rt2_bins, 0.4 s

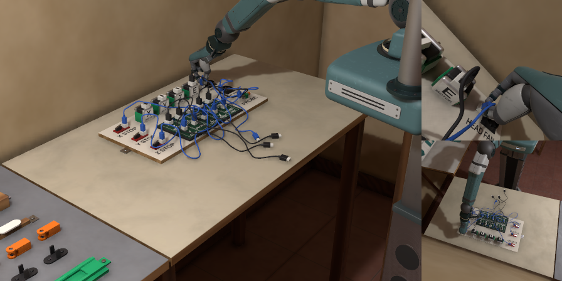R 810 -15 40, 6 -13 -99, 99 14 4, 0, tips 14 36 124, 17 56 125, 7 45 63. Base. Camera -654 1175 867, 67 -56 -49, -65 -76 -1

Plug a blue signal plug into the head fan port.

0 127 128 126 131 130 123 255 128 128 128 128 128 128 128 128 128 128 128 128
